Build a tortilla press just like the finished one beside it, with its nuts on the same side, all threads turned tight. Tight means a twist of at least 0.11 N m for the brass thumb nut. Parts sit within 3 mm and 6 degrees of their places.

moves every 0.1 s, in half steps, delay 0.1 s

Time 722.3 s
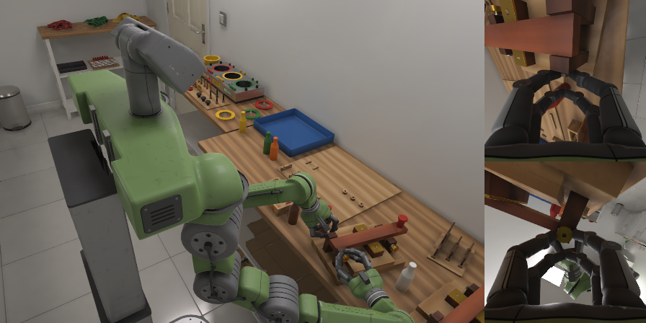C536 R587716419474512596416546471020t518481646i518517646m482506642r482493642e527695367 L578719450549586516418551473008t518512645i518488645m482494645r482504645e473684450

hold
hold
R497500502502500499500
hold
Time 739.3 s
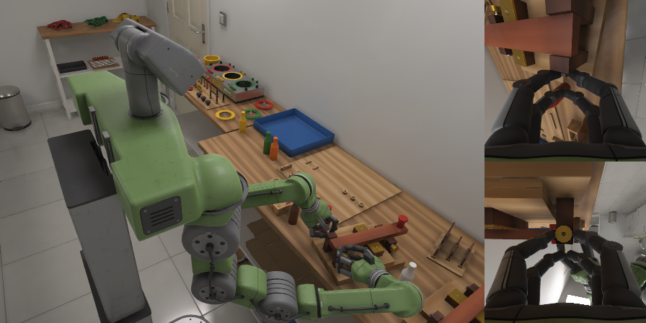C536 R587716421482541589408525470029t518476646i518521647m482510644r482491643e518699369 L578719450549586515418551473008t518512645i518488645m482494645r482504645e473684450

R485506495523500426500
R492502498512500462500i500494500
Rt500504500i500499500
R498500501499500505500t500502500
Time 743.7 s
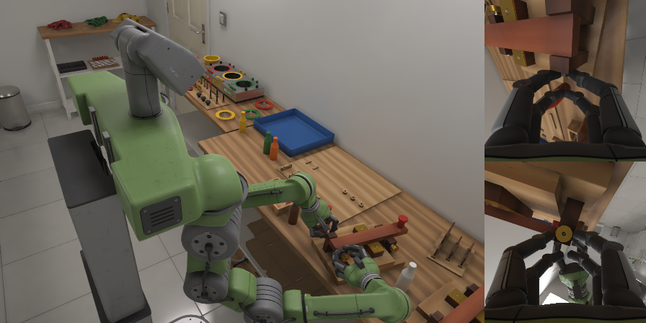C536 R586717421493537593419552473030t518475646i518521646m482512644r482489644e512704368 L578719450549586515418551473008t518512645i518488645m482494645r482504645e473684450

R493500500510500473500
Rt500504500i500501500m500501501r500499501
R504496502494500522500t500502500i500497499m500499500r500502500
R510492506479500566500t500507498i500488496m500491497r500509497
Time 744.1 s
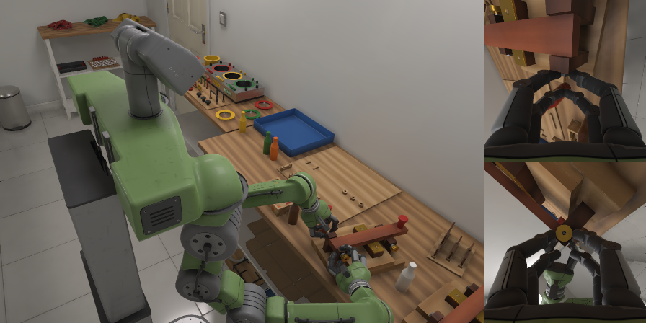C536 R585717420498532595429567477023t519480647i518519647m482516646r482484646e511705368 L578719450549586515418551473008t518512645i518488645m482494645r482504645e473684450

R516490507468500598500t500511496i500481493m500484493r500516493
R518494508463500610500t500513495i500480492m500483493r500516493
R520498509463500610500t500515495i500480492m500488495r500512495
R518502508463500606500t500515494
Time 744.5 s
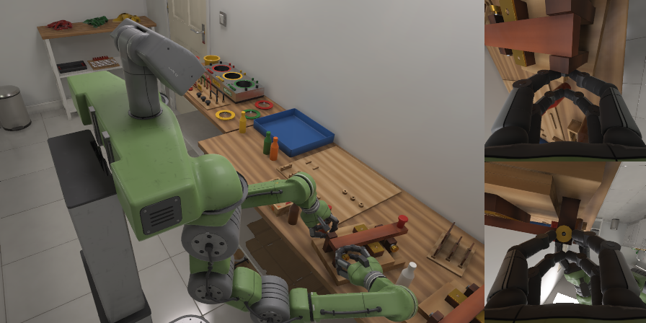C536 R588716421471541586405499468020t518481646i518517646m482506642r482494643e532691370 L578719450549586515418551473008t518512645i518487645m482494645r482504645e473684450

R515506505466500592500t500509496i500487495m500494497r500507497
R505504504478500560500t500502499i500496499m500498499r500501499
R496500500493502516500t500499500i500500499m500501500r500499500
R486498497512502458500t500498501i500501500m500501500r500498500e450538495 Le503498501
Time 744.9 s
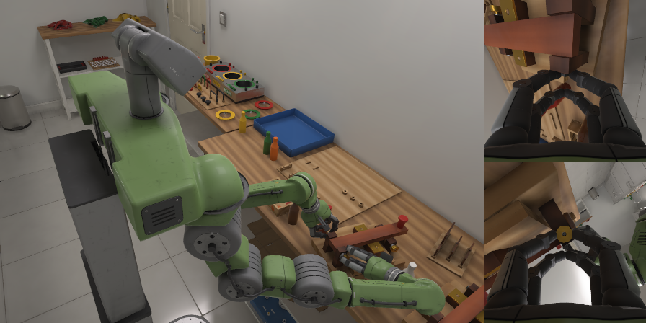C536 R591716422449535579421444474022t518480646i518518647m482506643r482494643e546678371 L578719450549586515418551473008t518512645i518488645m482494645r482504645e473684450

R480494493527500416500t500498501i500501500m500502500r500498500
R474492492534500396500t500497500i500501500m500503500r500498500
R474496492537500390500t500497500i500503500m500503500r500497500
R475504494538500389500t500497500
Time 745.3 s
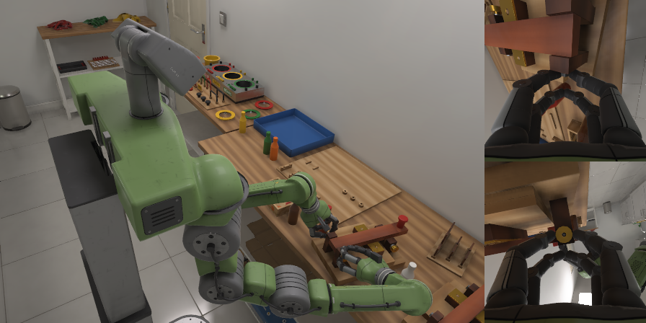C536 R588716421474543586405504469026t518477647i518520646m482509643r482491643e524695369 L578719450549586515418551473008t518512645i518487645m482494645r482504645e473684450

R478508494535500395500t500504500i500497500m500506503r500494503
R484508496525500425500t500506500i500495500
R492504498513500460500m500504503r500496503
Rt500501500i500499500r500499501
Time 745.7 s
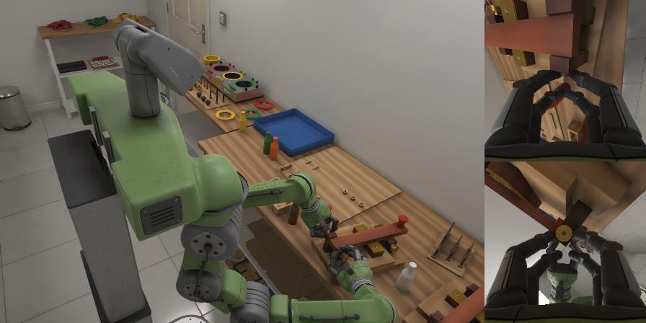C536 R585717420498532595429566476023t518480647i518519647m482514646r482486646e509705368 L578719450549586515418551473008t518512645i518488645m482494645r482504645e473684450

R499500503498500508500t500505498i500491497m500493498r500507498
R506494506485500549500t500511496i500483494m500485494r500515494
R513490506472500589500t500514494i500480491m500482491r500518491
R518492508464500608500i500482492m500488494r500512494
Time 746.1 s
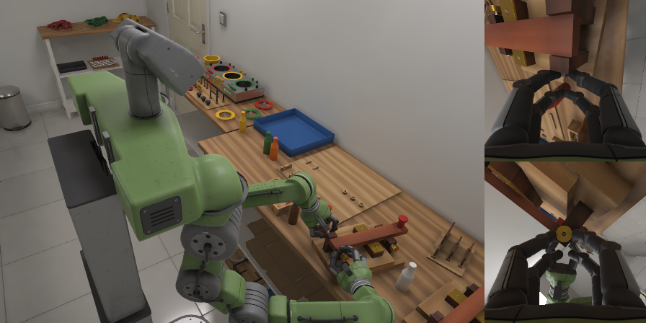C536 R586716421487539591412539471020t518481647i518517646m482506643r482494643e518700369 L578719450549586515418551473008t518512645i518487645m482494645r482504645e473684450

R521496508462500611500t501515494i500480492m500489495r500511495
R518500508462500609500
R516504507465502602500
R509506504474502574500
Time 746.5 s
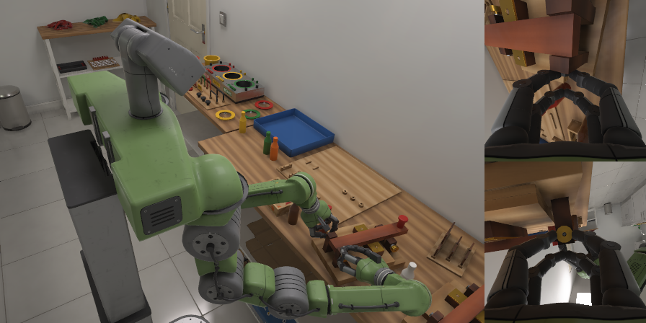C536 R590716422458540582411467470020t518481646i518517646m482506643r482494643e542682371 L578719450549586515418551473008t518512645i518487646m482494645r482504645e473684450

R501504502486500539500
R496500500494500513500
hold
hold
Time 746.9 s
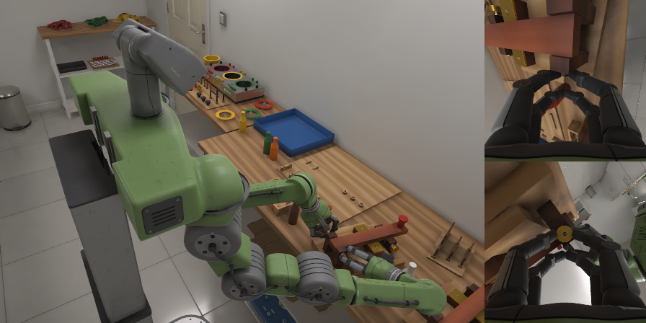C536 R591716422448534578423442474020t519482646i518517646m482506643r482494643e548677372 L578719450549586515418551473008t518511645i518487646m482494645r482504645e473684450

hold
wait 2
R497500502t500509497i500487495m500493497r500506497
R497500502501500495500t500501500i500498500m500499500r500501500
R490496499513500460500t500499500i500501500m500501500r500499500 Lt500486494i499523489r500478488
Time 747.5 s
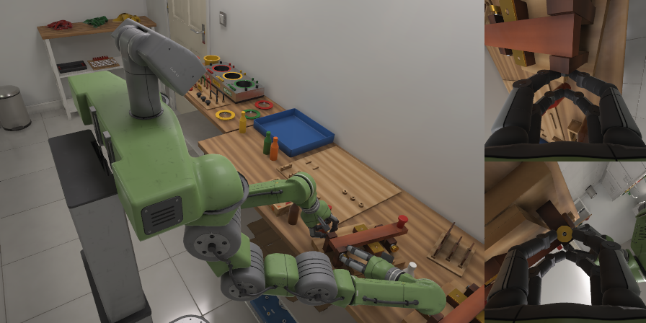C536 R591716422449535578422443475020t519482646i518518646m482506643r482494643e547677372 L578719450549586515418551473008t518511645i518487646m482494645r482504645e473684450

R483494494526500422500t500498500i500501500m500502500r500499500
R475492494533500399500t500498500i500501500m500502500r500498500
R473494493537500390500t500497500i500501500m500502500r500498500
R474500495538500389500t500496500i500503500m500503500r500496500
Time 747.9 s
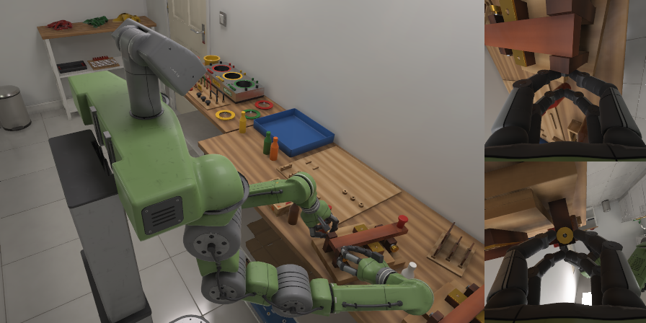C536 R588716422472543586405499469025t519479646i518520647m482508643r482492643e526695369 L578719450549586515418551473008t518512646i518488646m482493645r482504645e473684450

R478506494538500391500t500502500i500498500m500507503r500493503
R484506496528500418500t500505500i500495500
R491504496515500454500t500505500
R496500500506500483500t500501500i500498500
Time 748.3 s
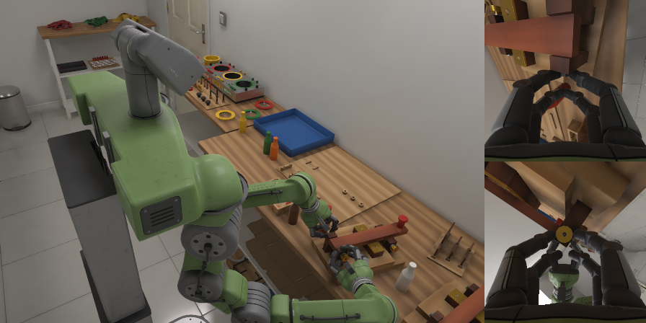C536 R585717421499532595429566477023t519480647i518519647m482515646r482485646e510706368 L578719450549586515418551473008t518512646i518488646m482493645r482504645e473684450

R498498501501500502500t500504498i500491497m500494498r500506498
R505494504489500539500t500510496i500484493m500486494r500514494
R513490506475500583500t500514495i500479491m500481492r500519492
R518490508466500607500t500514495m500486494r500514494
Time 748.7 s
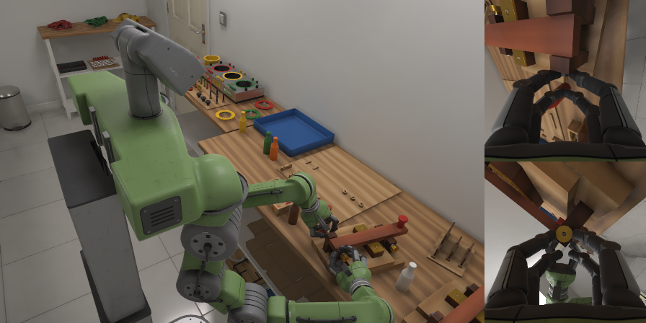C536 R586716421493536593418551474021t519480646i518517646m482507643r482493643e517702369 L578719450549586515418551473008t518512646i518488646m482493645r482504645e473684450

R521494508463500610500t500515495
R520500507462500609500t500513495i500482493m500491496r500508496
R517504506465500605500t500508497i500488496m500496499r500503499
R510504506473500579500t500504499i500494498m500498499r500502499
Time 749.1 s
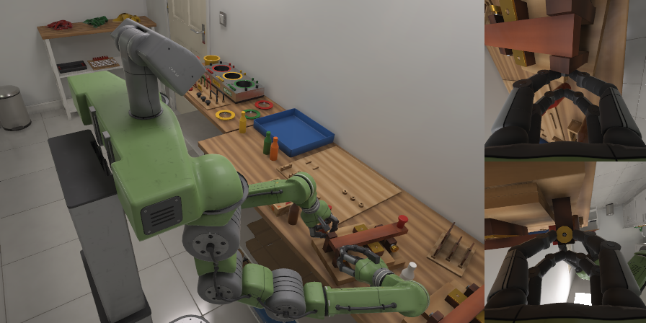C536 R590716422456538581413461471020t518481646i518518647m482506643r482494643e541684371 L578719450549586515418551473008t518512646i518488646m482493645r482504645e473684450

R502502503483500545500t500499500i500499500m500499500r500501500
R493498500500500493500t500499500i500500499m500501500r500499500e493496500
R484494496519500438500t500498500i500501500m500501500r500499500
R477494493530502405500t500498500i500502500m500502500r500498500
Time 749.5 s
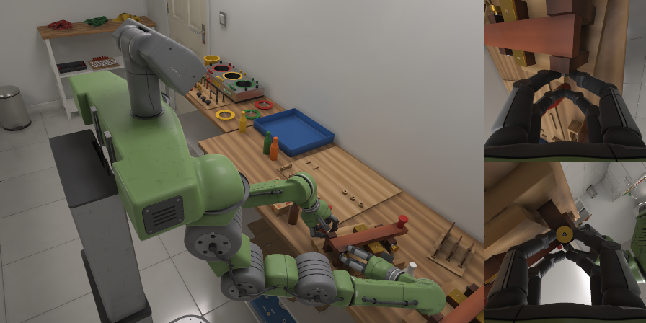C536 R591716422453537580416453472024t518480646i518519647m482507644r482493644e540682371 L578719450549586515418551473008t518512646i518488646m482493645r482504645e473684450

R474496492534500393500t500497500i500502500m500503500r500497500
R474500492537500390500t500497500i500503500m500504500r500497500
R475506494537500387500t500498500m500509501r500491501
R481508495531500404500t500505500i500495500m500506503r500494503
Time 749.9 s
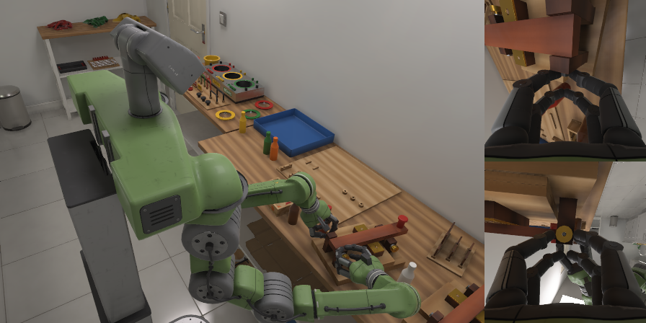C536 R586716421490539592414544472030t518476647i518522647m482512644r482489644e516701369 L578719450549586515418551473008t518512646i518488646m482493645r482504645e473684450

R488506496521500441500t500505500
R493502500510500473500t500505500
R498500501503500493500t500501500i500498499
R502496503494500522500t500505498i500491496m500493497r500507497
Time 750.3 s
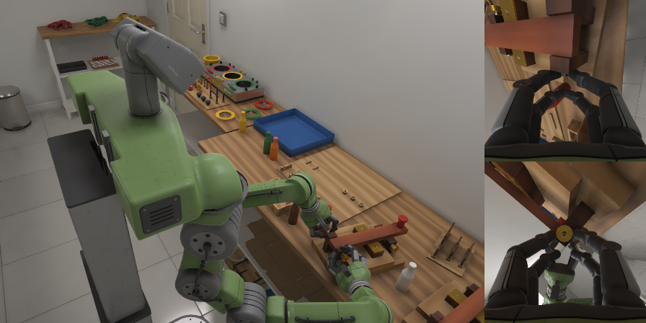C536 R585717421500531595430568477023t518480647i518519647m482516647r482484647e509705368 L578719450549586515418551473008t518512646i518488646m482493645r482504645e473684450

R508492505479500566500t500510496i500483493m500486494r500514494
R516490507468500598500t500514495i500479492m500482492r500518492
R521494508463500610500i500481492r500513494
R521500508463500610500t500511497i500487496m500496499r500504499
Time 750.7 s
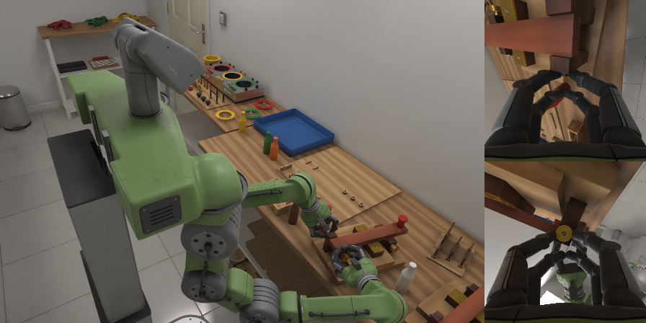C536 R588716422476541588405509469020t518481646i518517646m482506642r482494642e526695369 L578719450549586515418551473008t518512646i518488646m482493645r482504645e473684450

R518504508464500608500t501512496i500485495m500495498r500505498
R513506506467500594500t501508497i500489496m500496498r500504498
R505506504478500560500t500501499i500497499m500499499r500501499
R496502500495500515500t500499500i500500499m500500499r500500499
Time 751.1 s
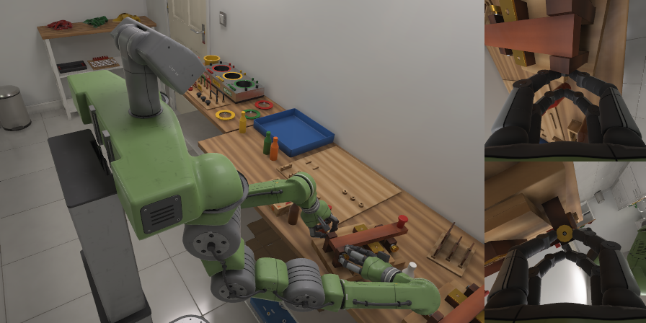C536 R591716423451535579419447473021t518481646i518518647m482506643r482494643e547678372 L578719450549586515418551473008t518512646i518488646m482493645r482504645e473684450

R486498497512500458500t500498500i500500499m500501500r500499500
R480492493527502416500t500497500i500501499m500502500r500498500
R474492492534500396500t500497500i500501500m500503500r500497500
R473498493537500390500t500497500i500503500m500503500r500497500
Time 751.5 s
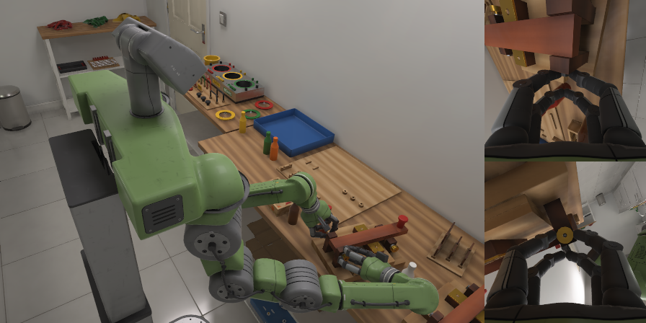C536 R589716422465542584406482470025t518478646i518520646m482508643r482492643e531691370 L578719450549586515418551473008t518512646i518488646m482493645r482504645e473684450

R474504495537500387500i500502500m500509502r500491502e387572490
R478506494536500392500t500503500i500498500m500506504r500494504
R485504495525500425500t500504500i500496500
R492504498514500461500t500504500
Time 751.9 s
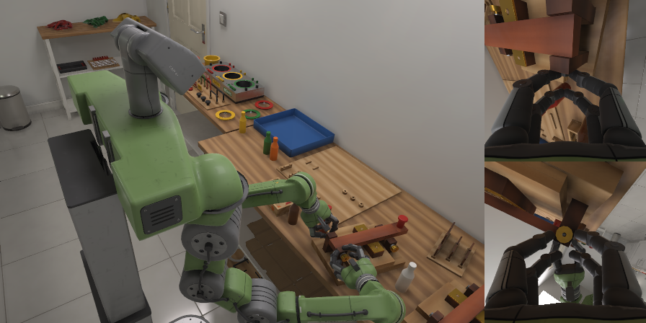C536 R585717421496535594424559475027t518478646i518521646m482516645r482485645e511704368 L578719450549586515418551473008t518512646i518488646m482493645r482504645e473684450

Rt500504500i500496500
R498498501500500507500t501500500i500499500
R505494504485500549500t500505498i500492497m500492497r500508497
R514490508472500589500t500510496i500485494m500485494r500515494
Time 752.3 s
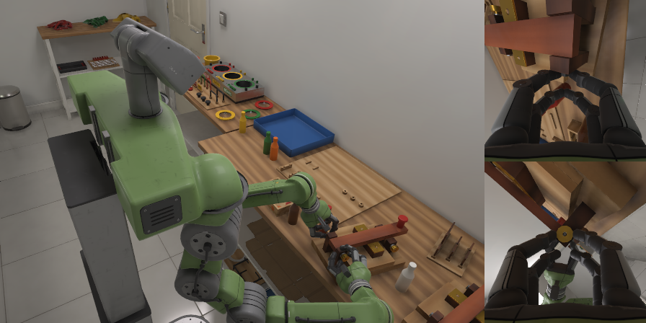C536 R586717421494535594421556475023t518480647i518518646m482515646r482486646e513703368 L578719450549586515418551473008t518512646i518488646m482493645r482504645e473684450

R520490509464500608500t500514495i500481493m500481492r500518492
R521494508462500611500i500482493m500487494
R518500508462500609500t501514495i500481492m500490495
R516504507465500602500
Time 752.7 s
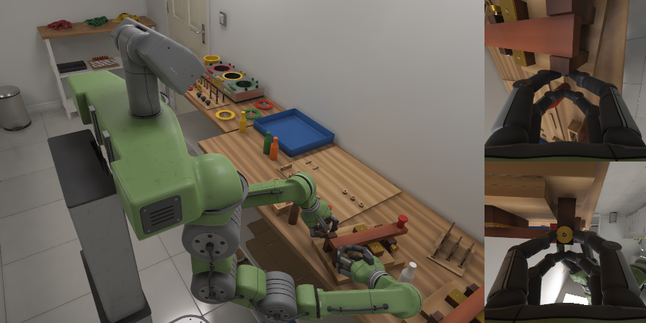C536 R590716422462540583408476470020t518482646i518518646m482506643r482494643e536687370 L578719450549586515418551473008t518512646i518488646m482493645r482504645e473684450

R509504504474500574500t500513495
R501502502485502537500
R497500499494502513500
hold
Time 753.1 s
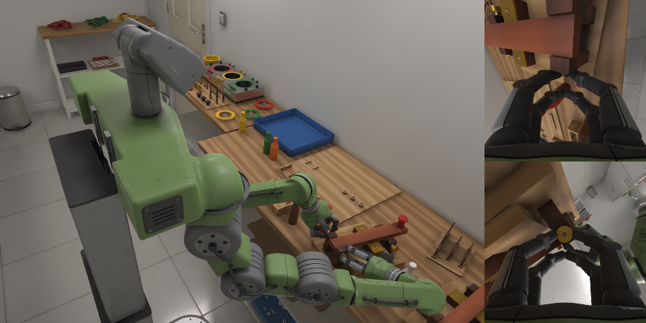C536 R591717423449534579423442475020t518482646i518518646m482506643r482494643e548676372 L578719450549586515418551473008t518512646i518488646m482493645r482504645e473684450

R496498500
hold
Rt500511496i500483494m500491496r500509496
Rt500505499i500493498m500496499r500504499
R496496500501498497500t500499500i500501500m500501500r500499500
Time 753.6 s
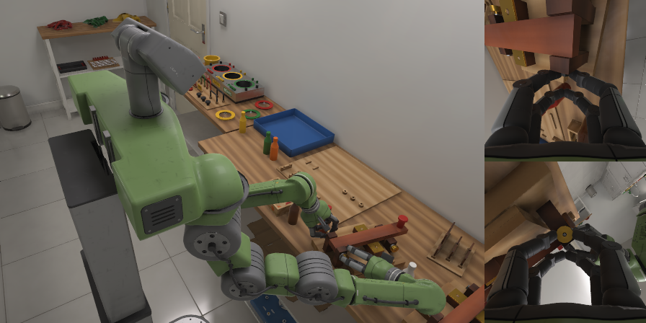C536 R591717423449534579423441475020t518482646i518518646m482506643r482494643e548676372 L578719450549586515418551473008t518512646i518488646m482493645r482504645e473684450

R490494499512498465500t500499500m500501500r500499500
R484492496523500426500t500499500i500502500m500502500r500498500
R477492493532500402500t500498500i500502500m500502500r500498500
R474494492536500392500t500496500i500503500m500503500r500497500
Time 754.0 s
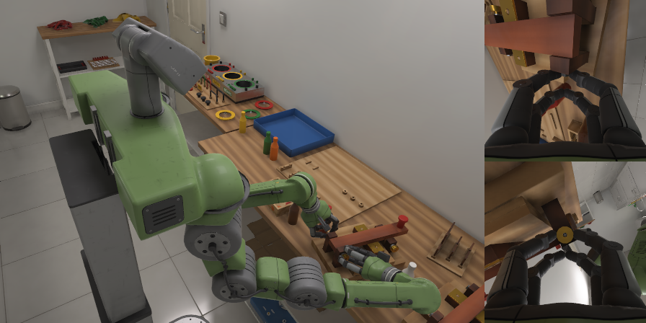C536 R589716422462542582408475470025t518480646i518520646m482508643r482492643e533689370 L578719450549586515418551473008t518512646i518488646m482493645r482504645e473684450

R475500494538500389500 Lt500488494i499519491m500519491r500482490
R475506494538500389500t501500500i500500501m500507503r500493503 Lt500486494i499521490m500521490r500480489
R481508495529500413500t500505500i500496500 Lt500485493i499522489m500523488r500478488
R489504497516500449500 Lt500488494i499519491m500519490r500482490
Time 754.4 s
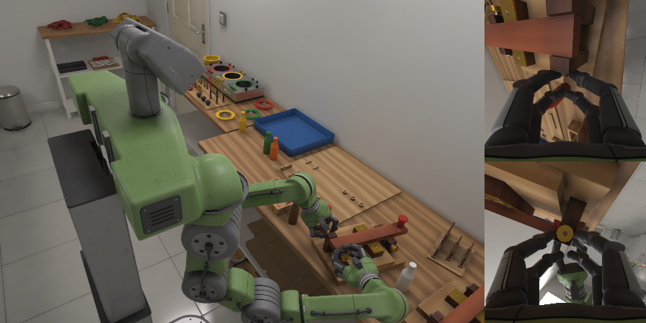C536 R585716421494536593421555474029t519477646i518522647m482513645r482487645e511704369 L578719450549586515418551473008t518512646i518488646m482493646r482504645e473684450

R497502499508498479500t500505500i500494500 Lt500493497i499512495m500512494r500488494
R500500500502500496500t500501500i500498500m500499500r500501500 Li499512495
R504496502491500531500t500505498i500491497m500492497r500508497 Li499512495
R509490507475500575500t500510496i500485494m500486495r500514495 Lt500494498i499510497m500510496r500491496
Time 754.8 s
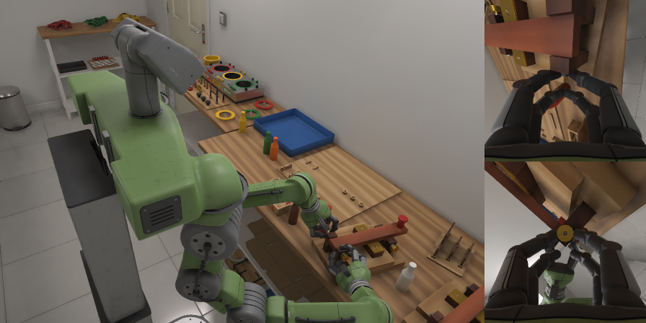C536 R585717421498532595428566476023t518480647i518519647m482515646r482485646e511704368 L578719450549586515418551473009t518512646i518487646m482493646r482504645e473684450

R517490509466500604500t500512495i500482492m500484493r500516493
R521494508463500610500t500512495 Li499510496
R521498508462500609500t500510496i500485494m500493497r500506497
R518504508463500606500t500506498i500491497m500499500r500501500
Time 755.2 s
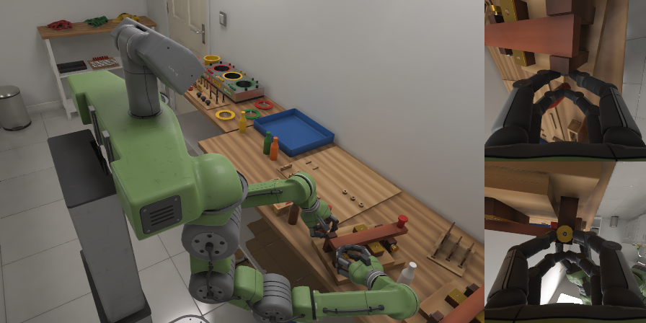C536 R589716422469542586405494468020t518482646i518518646m482506643r482494643e534689370 L578719450549586515418551473009t518512646i518487646m482493646r482504646e473684450

R512504504470500586500t500503499i500495498m500500501r500500501
R504502502481502551500t500501500i500499500m500499500r500501500
R496500500498502504500t500499500i500501500m500500499r500500499 Lt500493497i499513494m500513494r500488494
R485496495514500450500t500499500i500501500m500501499r500499499e442544493 Lt500491496i499516493m500515493r500485493
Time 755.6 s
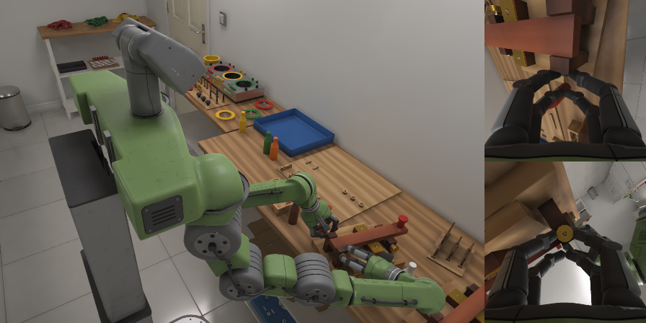C536 R591716423449535579421444474022t518481646i518519646m482507644r482493644e546678372 L578719450549586515418551473009t518512646i518487646m482493646r482504646e473684450

R477492493528500411500t500498499i500501499m500502499r500498499 Lt500489495i499519491m500518491r500483491
R473494493535500395500t500497500i500502500m500503500r500497500 Lt500487494i499521490m500520489r500480489
R474498492537500390500t500496500i500503500m500503500r500497500 Lt500489495i499518492m500518491r500483491
R475506494537500387500t500498500i500501500 Lt500487494i499520490m500520489r500481489
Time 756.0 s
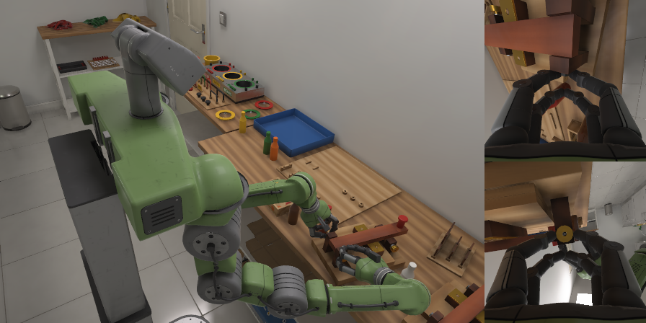C536 R588716422475542587405508469027t518478646i518521646m482509643r482491643e523696369 L578719450549586515418551473008t518512646i518487646m482493646r482504646e473684450

R481508495533500399500t501503501i500497501m500506504r500494504 Lt500490496i499516493m500516492r500485492
R486506497523500433500 Lt500495498i499510496m500510496r500491496
R492502498511500468500i500495500m500504503r500496503 Li499510496
Rt500505500i500499500 Lt500494498i499510496
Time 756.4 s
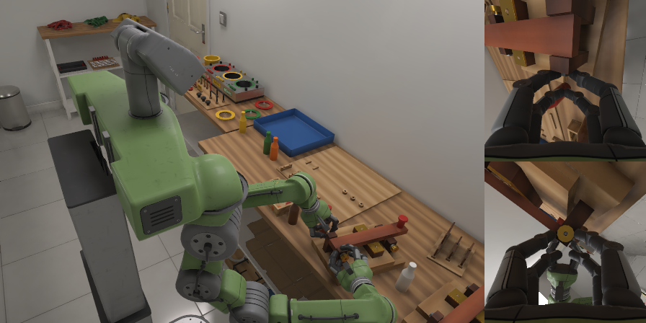C536 R585716421499532595429566476025t519480647i518520647m482515646r482485646e509705368 L578719450549586515418551473009t518512646i518487646m482493646r482504646e473684450

R501498502498500515500t500504498i500492497m500494498r500506498 Li499510496
R508494505484498559500t500507497i500487496m500488496r500511496
R514492508470498595500t500507497i500487495m500489496
R520492509462500609500t500509497m500492497r500508497
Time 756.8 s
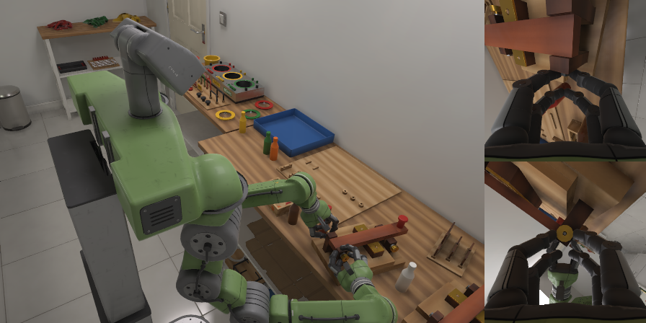C536 R586716421489537592415544472021t519481646i518518646m482508644r482491644e520699369 L578719450549586515418551473009t518512646i518487646m482493646r482504646e473684450

R521496508461500610500t500506498i500492497m500499499r500501499
R518500508463500606500 Li499511496m500511495r500490495
R516504507467502597500 Li499510496
R508504505477502567500t500506498i500491497r500502499 Li499510496
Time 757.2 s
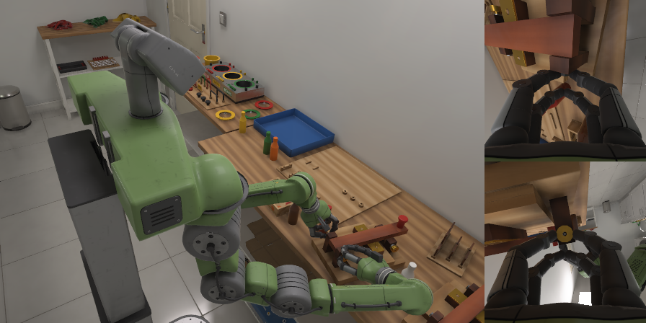C536 R590716423453537580415455472021t518481646i518518646m482507644r482493643e543681371 L578719450549586515418551473009t518512646i518487646m482493646r482504646e473684450

R501502502487500533500t500508497i500489496m500497499r500504499 Lt500492497i499513495m500513494r500488494
R496500500494500510500t500506498i500491497m500498500r500502500 Lt500491496i499515494m500515493r500485493
Rt500505498i500492497m500499500r500501500 Lt500489495i499518492m500518491r500483491
Lt500494498i499510496m500510496r500490496
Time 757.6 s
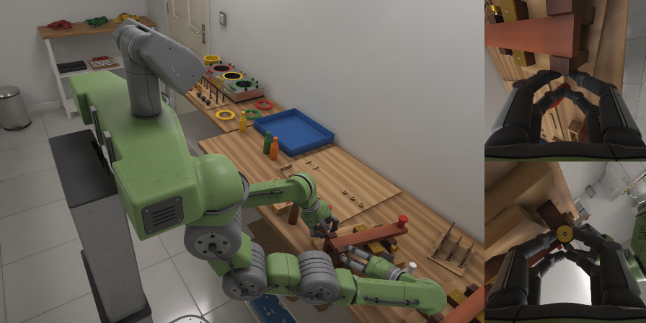C536 R591716423448534578423442474021t518481646i518518646m482507644r482493644e548676372 L578719450549586515418551473009t518512646i518487646m482493646r482504646e473684450

hold
Rt500504499i500494499 Li499511496m500510495
Rt500501500i500498500m500499500r500501500 Lr500490495
R496496500501502495500t500499500i500501500m500501500r500499500
R487494498514502457500t500499500m500502500
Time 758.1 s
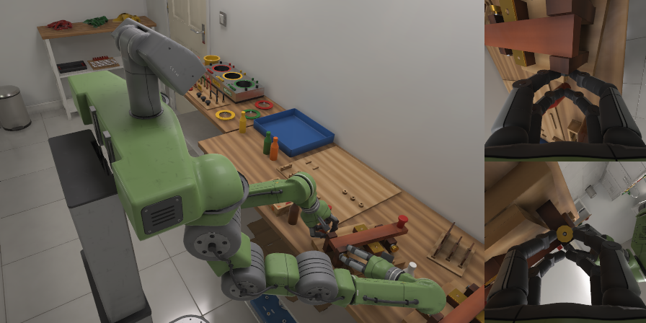C536 R591716423449535578422442475022t518481646i518519647m482507644r482493644e547677372 L578719450549586515418551473009t518512646i518487646m482493646r482504646e473684450

R480492493527500416500t500498500i500502500m500502500r500498500 Lt500493497i499512495m500512494r500489494
R474492492534498396500t500497500i500502500m500503500r500497500 Lt500491496i499514494m500514493r500487493
R474496492537498390500t500496500i500504500m500504500r500496500 Lt500492497i499512495m500512494r500488494
R475504494538500389500t500498500i500502500m500508501r500491501 Lt500494498i499510496m500510496r500491496
